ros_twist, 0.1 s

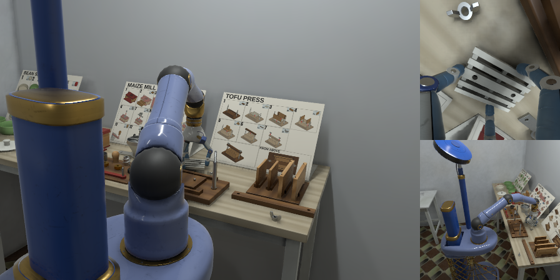R 604 285 873, 0 0 -100, -48 88 0, 98, tips 0 -56 147, 50 29 147, -50 29 147. Base. Camera -472 -459 1363, 81 50 -29, 54 -84 4

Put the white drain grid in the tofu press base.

twist: {linear: {x: -0.101, y: -0.060, z: 0.149}, angular: {x: 0.01, y: 0.00, z: -0.26}}
gripper: {position: 0.084}
thumb: {thumb_x: 0.000, thumb_y: 0.000, thumb_z: 0.000}
index: {index_x: 0.000, index_y: 0.000, index_z: 0.000}
middle: {middle_x: 0.000, middle_y: 0.000, middle_z: 0.000}
cmd_vel: {linear: {x: 0.000, y: 0.000}, angular: {z: 0.00}}
